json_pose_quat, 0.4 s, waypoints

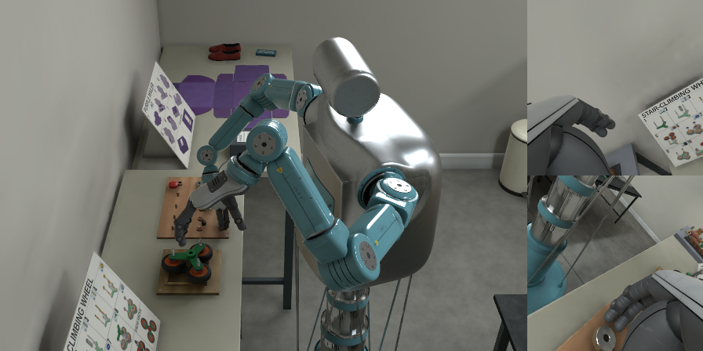R 287 -383 20, 0 0 -100, 4 100 0, 34, tips 15 22 124, 24 71 125, 7 71 125. L 464 328 592, 0 0 -100, -100 0 0, 96, tips 15 12 123, 21 -106 124, 4 -106 125. Base. Camera 668 1327 1437, -24 -78 -58, -96 29 0
{"right": {"position": [0.287, -0.383, 0.020], "rotation": [0.000, 0.018, 1.000, -0.001], "gripper": 0.034, "thumb": [0.015, 0.022, 0.124], "index": [0.024, 0.071, 0.125], "middle": [0.007, 0.071, 0.125]}, "left": {"position": [0.464, 0.328, 0.592], "rotation": [0.000, 0.707, -0.707, 0.000], "gripper": 0.096, "thumb": [0.015, 0.012, 0.123], "index": [0.021, -0.106, 0.124], "middle": [0.004, -0.106, 0.125]}, "base": [0.000, 0.000, 0.000]}

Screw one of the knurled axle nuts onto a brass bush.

{"right": {"position": [0.287, -0.383, 0.015], "rotation": [0.000, 0.019, 1.000, -0.002], "gripper": 0.035, "middle": [0.007, 0.072, 0.125]}}
